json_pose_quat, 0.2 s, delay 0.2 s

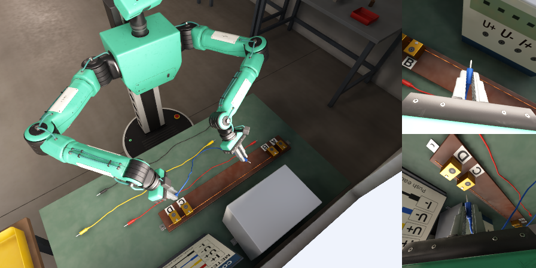R 726 -241 160, 34 40 -85, -85 53 -9, 12. L 739 99 136, 61 22 -76, 34 -94 0, 12. Base. Camera 1062 -357 1088, -46 32 -83, 56 83 1
{"right": {"position": [0.726, -0.241, 0.160], "rotation": [0.260, -0.478, 0.834, 0.093], "gripper": 0.012}, "left": {"position": [0.739, 0.099, 0.136], "rotation": [0.059, -0.925, -0.161, -0.339], "gripper": 0.012}, "base": [0.000, 0.000, 0.000]}

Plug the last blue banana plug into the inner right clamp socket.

{"right": {"position": [0.747, -0.226, 0.131], "rotation": [0.360, -0.406, 0.824, 0.163], "gripper": 0.000}, "left": {"position": [0.787, 0.066, 0.114], "rotation": [0.013, -0.937, -0.038, -0.346], "gripper": 0.000}}
